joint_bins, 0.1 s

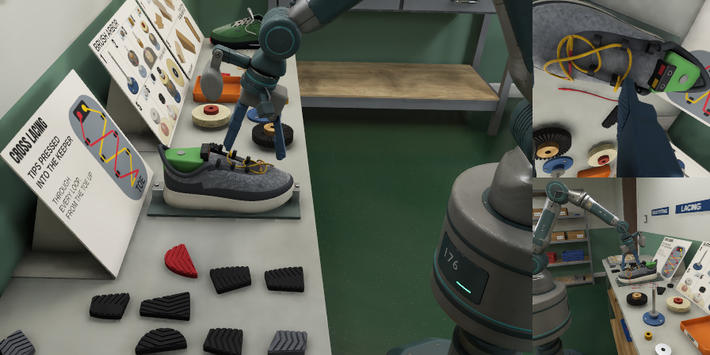R joints 24 23 104 -2 32 87, 585 -254 977, 32 -16 -93, 88 -31 36, 90. Torso joints 118. Base. Camera 849 650 1502, -29 -79 -54, -94 34 2

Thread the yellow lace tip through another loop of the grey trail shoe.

125 129 128 108 130 145 255 128 128 128 128
